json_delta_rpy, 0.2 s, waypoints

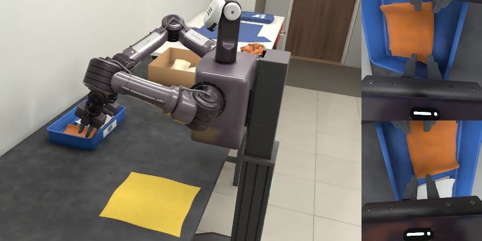R 578 -45 59, 40 11 -91, 92 0 40, 16. L 577 51 59, 40 -10 -91, -92 -1 -40, 21. Base. Camera -175 1281 845, 25 -86 -45, -95 -31 6

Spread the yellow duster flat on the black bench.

{"right": {"position": {"x": -11.2, "y": -2.4, "z": 26.4}, "rotation": {"roll": -0.3, "pitch": 2.5, "yaw": 0.0}, "grip": 0.22}, "left": {"position": {"x": -10.7, "y": 1.5, "z": 26.4}, "rotation": {"roll": 0.2, "pitch": 2.6, "yaw": 0.0}, "grip": 0.23}, "base": {"forward": 0.0, "left": 0.1, "turn_left": 0.0}}
